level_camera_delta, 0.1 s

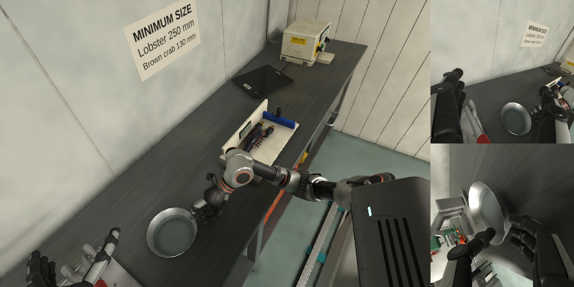R -128 791 393, -66 69 -30, 63 72 28, 23, tips 0 -21 145, 23 20 146, 0 20 146, -23 20 146. L -318 475 172, -29 20 94, 94 -11 31, 126, tips 0 76 145, 23 -74 147, 0 -74 147, -23 -74 147. Base. Camera 864, -6 73 68, 100 9 0

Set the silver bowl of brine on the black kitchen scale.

R489527494500500500492t500505500i500495500m500495500r500495500 L500500500
